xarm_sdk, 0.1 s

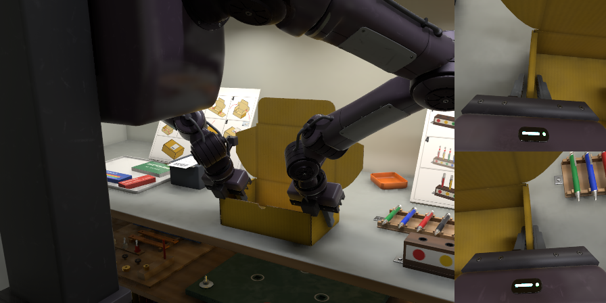R 497 -126 830, 56 0 -83, 1 -100 0, 12. L 491 108 831, 57 0 -82, 1 -100 0, 24. Base. Camera -455 -544 1264, 79 57 -25, 58 -82 -5
right.set_servo_cartesian([497.2, -126.2, 830.5, 179.7, -34.2, 0.5])
right.set_gripper_position(93)
left.set_servo_cartesian([491.2, 107.7, 831.2, -180.0, -34.7, 0.3])
left.set_gripper_position(188)
base.move(0.0, 0.0, 0.0)

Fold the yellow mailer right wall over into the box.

right.set_servo_cartesian([496.5, -124.2, 828.3, 179.8, -35.1, 0.8])
right.set_gripper_position(196)
left.set_servo_cartesian([492.3, 107.3, 828.8, -179.9, -35.1, 0.5])
base.move(-0.1, 0.0, 0.0)
